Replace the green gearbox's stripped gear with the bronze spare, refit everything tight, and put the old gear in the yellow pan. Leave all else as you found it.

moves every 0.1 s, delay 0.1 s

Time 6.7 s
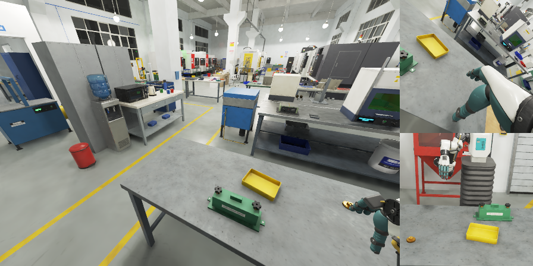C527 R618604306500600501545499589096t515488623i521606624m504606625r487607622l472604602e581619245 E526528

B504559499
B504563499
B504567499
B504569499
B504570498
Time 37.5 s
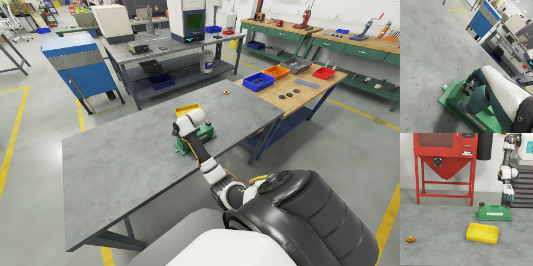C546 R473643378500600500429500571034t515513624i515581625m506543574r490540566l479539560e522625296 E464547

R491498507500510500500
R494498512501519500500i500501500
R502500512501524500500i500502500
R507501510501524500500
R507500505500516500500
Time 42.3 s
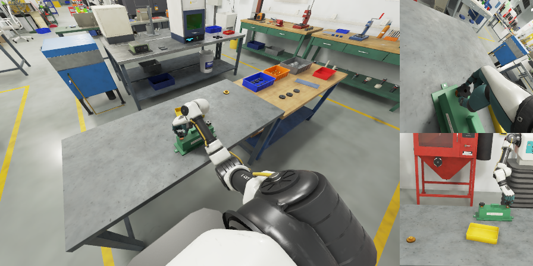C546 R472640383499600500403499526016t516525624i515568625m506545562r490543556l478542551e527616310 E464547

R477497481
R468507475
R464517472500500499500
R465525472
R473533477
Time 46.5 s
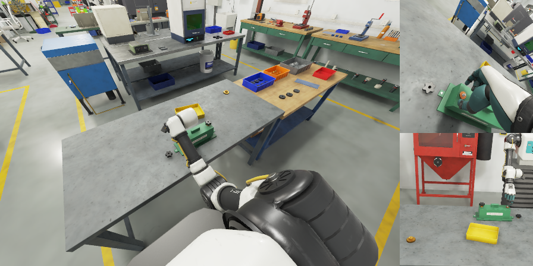C546 R474640384500600500456500590026t515518624i515575626m506543574r490541566l479539560e517623297 E464547

R546495533501531499500
R547496533501532499500
R547495533500532499500
R546496533500531500500
R545496533501531500500
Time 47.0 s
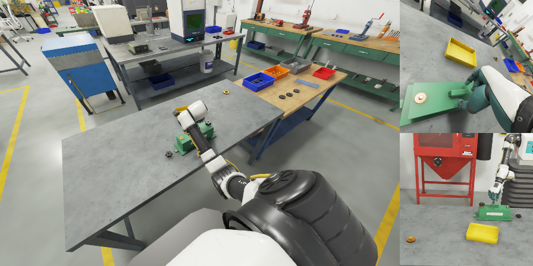C546 R498639400500600499508501600026t515518624i515575626m506543574r490541566l479539560e526618308 E464547

R539496527501526499500
R529496519500519499500
R516497511500512499500
R507497504
hold
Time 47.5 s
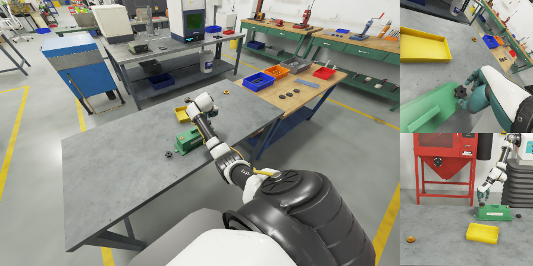C547 R513638411500600500542500591026t515518624i515575626m506543574r490541566l479539560e527612315 E464547

hold
hold
R500502498
R500506498
R500510498500500501500
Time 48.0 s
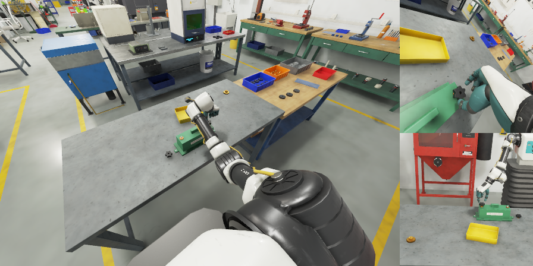C546 R513640411501600500542500591026t515518624i515575626m506543574r490541566l479539560e527613315 E464547

R500511498
R500511498
R500508499
R500504499
hold
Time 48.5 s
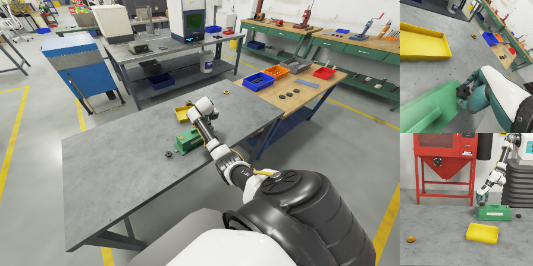C546 R513645411500600500542500591026t515518624i515575626m506543574r490541566l479539560e528614314 E464547

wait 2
Rt500504500i500495500
hold
Rt500504500i500495500
Rt500504500i500494500
hold
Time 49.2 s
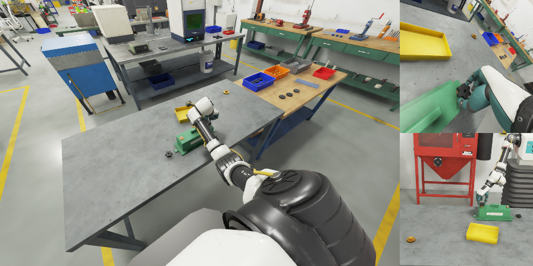C546 R513645411500600500542500591020t515522624i515571626m506543574r490541566l479539560e528614314 E464547

Rt500499500i500499500
Rt501508498i501491497m500500499r500500499l500501499
Rt501517496i502483495m500500497r500500497l501500497
Rt502523494i503477493
Rm500500497r500500497l501501497
Rt502523494i503478493m500500497r500500497l501501497
Rt501519495i502481494m500500497
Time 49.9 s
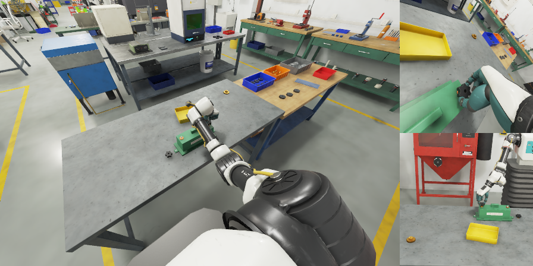C547 R513645411500600500542500591015t516525624i516566625m506543570r490541562l479540556e528614313 E464547

Rt500513497i501487496m500500497r500500497l500500498
Rm500500497r500500497l500500498
Rt501516496i502484495m500500497l500500498
R500497498501498500500t501521494i503479493m500500497r500501497l500501498
R500497498501489500500t502524493i504476492m500500497l500501498
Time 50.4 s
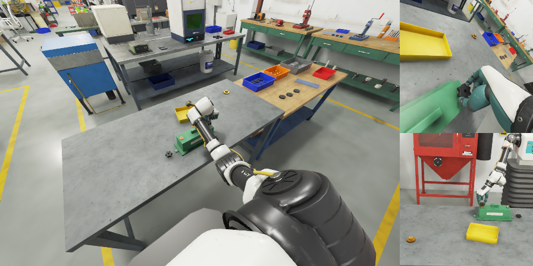C547 R513645411500600500541500591015t515525624i515567625m507544565r490541558l479540553e528614313 E464547

R500498498500478500500t502526491i504473490m500501498
R501498499500467500500t502529489i505470488r500501499l500501499
R501498499500459500500m500501499
R500497498500456500500t501528490r500501499
R499497498500455500500r500501499
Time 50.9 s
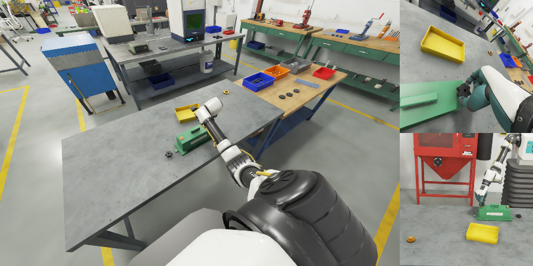C546 R513645411500600500488500599014t516527624i518567625m507545563r490542557l478542551e542614313 E464547

R499498498500455501500
R499498498500455501500t503529489i502469487
R500497498500455501500
R500497498500455501500
R501497499500455501500
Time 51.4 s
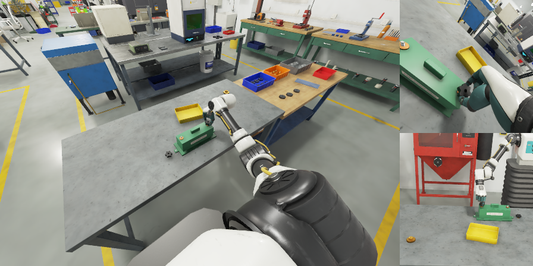C546 R513645411500600500423500564014t516527624i515567625m507545563r490543556l478542551e550605320 E464547

R501498499500456500500
R501497499500461500500
R500497498500468500500
R500497498500480501500
hold
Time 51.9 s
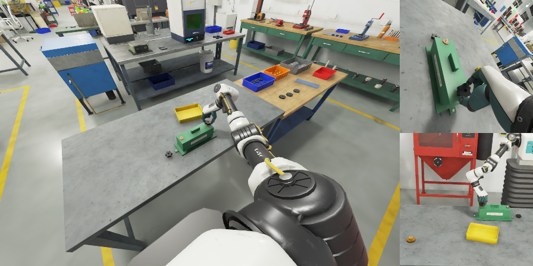C547 R513645411500600500401500510014t517527624i515567625m507545563r490543556l478542551e539591333 E464547

Rt500529489
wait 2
Rt500515496i503483495
Rt501500500i500499500
Rt500498500i500502500
Rt500496500i500504500
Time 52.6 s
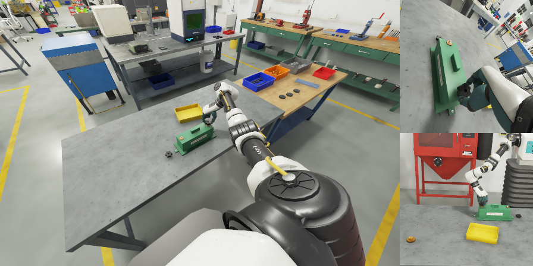C547 R513645411499600500400499508016t517526624i515568626m507545563r490543556l478542551e539590333 E464547

Rt499490500i500509500m500499503r500499502l500499501
Rt498485500i500513500m500499506r500497503l500499503
Rt499490500i501512499r500498506l500499503
R499498497t499496500i500504499m500500506r500499504l501498506
Ri500499500m500500506r500500503l500500504
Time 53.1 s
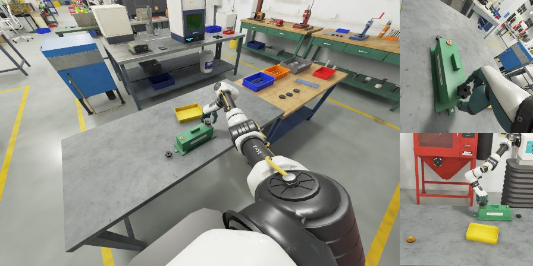C547 R513645411499600500400499508036t516512624i515582625m507544568r490540560l478540554e538590333 E464547

Rr500500502
Rr500500502l500500502
Rm500500501r500500502l501499502
Rr500500502l501499502
Rr500500502
hold
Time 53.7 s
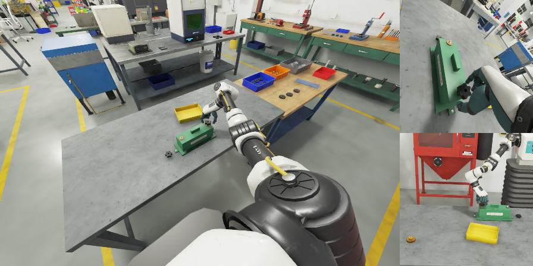C547 R513645411499600500400499508034t515513624i515580625m507543574r490540565l479539560e539590333 E464547

hold
hold
R500497497
hold
R500497497r500500501
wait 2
R507496497
R513495496501501499500
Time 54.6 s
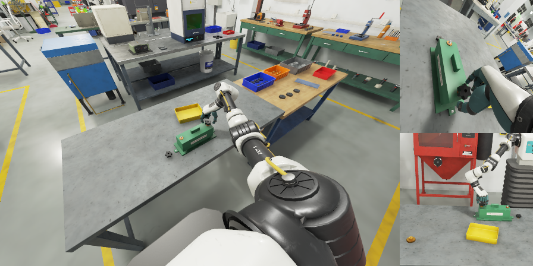C547 R513645411499600500400499508034t515513624i515580625m507543574r490540566l479539560e540591333 E464547

R512495491501507499500
R506497484500512500500
R505497480500516500500
R507497479500518500500i501494500
R510498482500520500500i502493500
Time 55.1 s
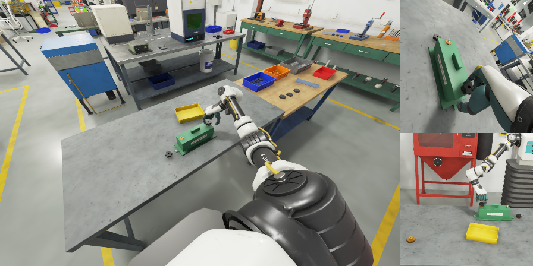C547 R517644406501600501403500525037t515513624i514586625m507543574r490540566l479539560e556600322 E464547

R512498488500520500500i502491500
R513498495500521501500i501490499
R513498502500521501500i499490499
R510499507500521500500
R505499511500521500500i498497500
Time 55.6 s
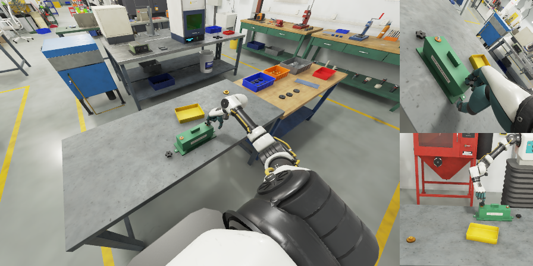C546 R522643403500600500417500556032t515513624i517577625m507543574r490540566l479539560e567602315 E464547

R500499512500517500500i498500500
R497498513i498503501
R493498512500503499500i499506501
R488499510i499508501
R483499505i499509500
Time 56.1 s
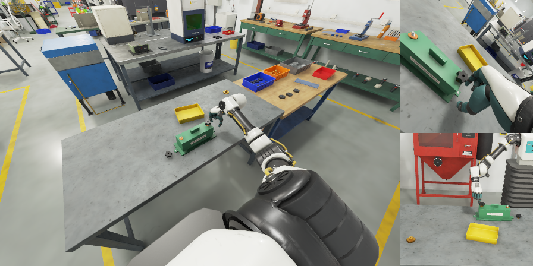C546 R522643409500600500429500571030t515513624i515573625m507543574r490540566l479539560e560604317 E464547

R481499499i500509500
R480499493i501509500
R482499488
R486499484
R491499481i502500501
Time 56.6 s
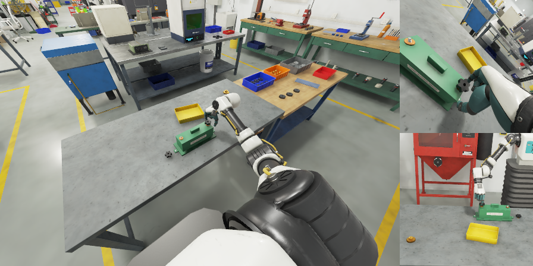C547 R515643408500600500430500571036t515513624i514585625m507543574r490540566l479539560e556607316 E464547

R498499481i502498501
R504498483i502495501
R509498487i502492500
R512498490i501490500
R515498495i500491500
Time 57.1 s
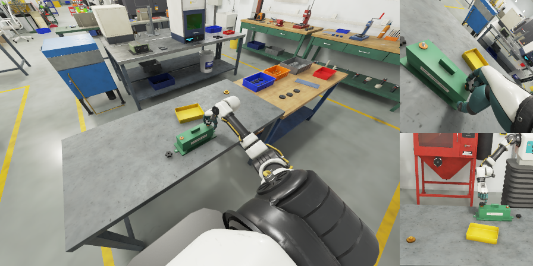C546 R516643401500600500429500571037t515513624i516586626m507543574r490540566l479539560e564607311 E464547

R517498501i499491500
R517498507i499492499
R515499512
R510499515i498499499
R504498516i498502500
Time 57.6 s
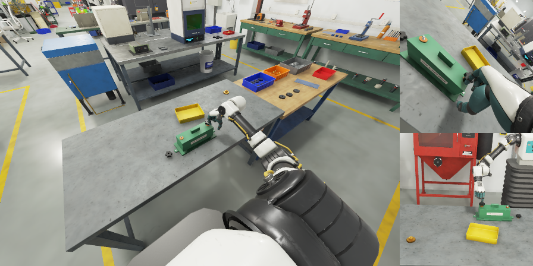C546 R522643403500600500429500570030t515513624i517574625m507543574r490540566l479539560e567604314 E464547

R498498515i497504500
R493498513i497506501
R488499509i498507501
R484499505i498508501
R482499499i500508500
